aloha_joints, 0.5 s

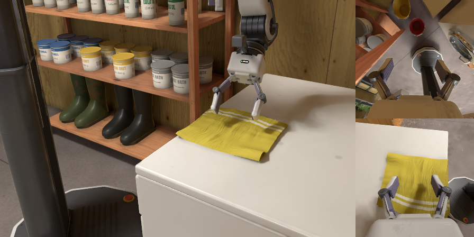R joints 93 7 84 -56 -52 -10, 437 -430 894, -42 -61 -67, -83 56 1, 77. L joints 115 0 95 0 -20 0, 564 247 987, 0 0 -100, 0 -100 0, 96. Torso joints 845. Camera 214 -1146 1252, 12 89 -44, 99 -16 -4
[2.014, -0.002, 1.664, 0.000, -0.347, 0.002, 1.00, 1.629, 0.113, 1.471, -0.975, -0.916, -0.175, 0.80, 0.845]

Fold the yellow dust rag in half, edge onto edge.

[2.013, -0.002, 1.663, -0.001, -0.347, 0.003, 1.00, 1.535, 0.168, 1.314, -0.810, -0.943, -0.231, 0.81, 0.845]
